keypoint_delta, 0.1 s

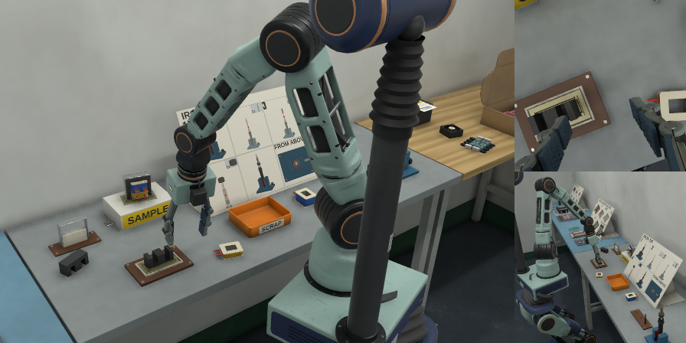R -144 788 1143, -11 98 18, 87 1 50, 74. Camera 1675, 1 48 88, 100 -3 0

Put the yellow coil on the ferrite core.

R537496527517504490516502473
